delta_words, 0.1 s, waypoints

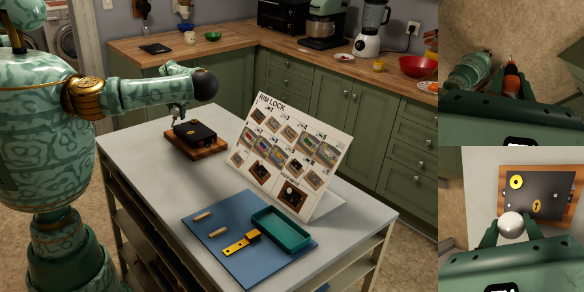R -166 652 1334, 1 94 35, 79 21 -57, 50. L -895 523 1583, 0 100 0, 34 0 94, 28. Base. Camera 797, 0 52 86, 100 0 0

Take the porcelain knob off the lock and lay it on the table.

R left 53 down 40 near 53 tipnear 14 cw 11 tipleft 18 close 10 L right 1 tipaway 0 close 28
